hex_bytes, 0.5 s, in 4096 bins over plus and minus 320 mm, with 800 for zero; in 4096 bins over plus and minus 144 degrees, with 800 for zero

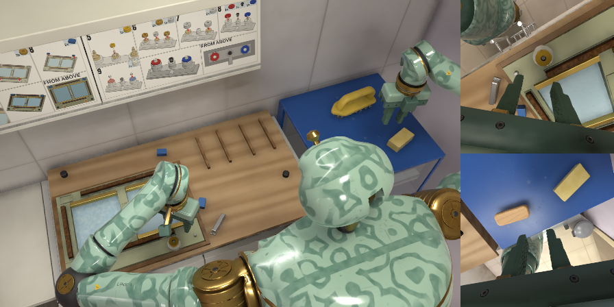R 452 878 764, 0 100 0, 99 0 11, 28. L -124 998 504, 0 100 0, -93 0 37, 41. Base. Camera 1938, 1 81 59, 100 -1 0

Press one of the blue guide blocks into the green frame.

800800800800800800BE26017F6805802801AD79FE800800800
